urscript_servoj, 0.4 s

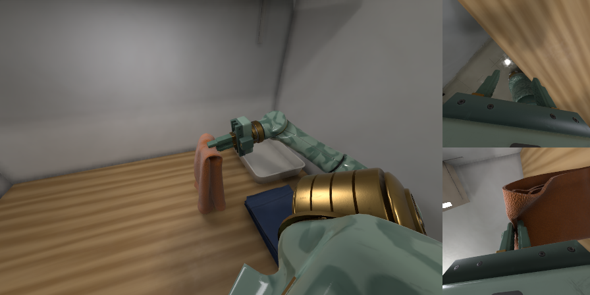R joints 152 127 -129 120 -66 71 -171, 393 -370 1045, 59 79 -18, -10 -15 -98, 9. L joints 118 57 -111 124 118 -92 92, 439 243 939, 9 -1 -100, -2 -100 1, 67. Torso joints 267. Base. Head -54 36. Camera 147 -72 1318, 47 -66 -58, -81 -58 0
servoj([2.6519, 2.2204, -2.2454, 2.0990, -1.1570, 1.2344, -2.9899]) # right
rq_move(234) # right
servoj([2.0663, 1.0007, -1.9340, 2.1622, 2.0559, -1.6079, 1.6030]) # left
rq_move(100) # left
set_torso([0.267])
set_base([0.000, 0.000, 0.0000])
set_head([-0.9494, 0.6203])

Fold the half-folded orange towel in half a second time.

servoj([2.6353, 2.2085, -2.2920, 2.1007, -1.1754, 1.1967, -2.9993]) # right
rq_move(241) # right
set_base([0.000, 0.000, -0.0004])
